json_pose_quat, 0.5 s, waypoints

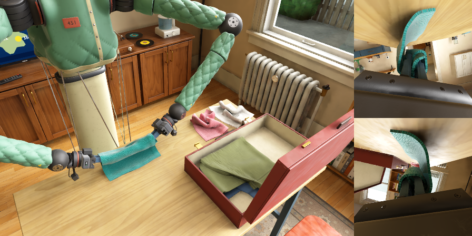R 509 -107 81, 17 92 -36, -91 0 -41, 8. L 509 89 81, 16 -92 -36, 91 0 41, 9. Base. Camera 1314 -293 939, -64 44 -63, 56 83 1
{"right": {"position": [0.509, -0.107, 0.081], "rotation": [0.506, -0.658, 0.496, 0.254], "gripper": 0.008}, "left": {"position": [0.509, 0.089, 0.081], "rotation": [0.504, 0.659, 0.496, -0.256], "gripper": 0.009}, "base": [0.000, 0.000, 0.000]}

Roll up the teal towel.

{"right": {"position": [0.471, -0.108, 0.050], "rotation": [0.435, -0.615, 0.558, 0.348], "gripper": 0.007}, "left": {"position": [0.470, 0.089, 0.050], "rotation": [0.436, 0.620, 0.552, -0.348], "gripper": 0.008}}
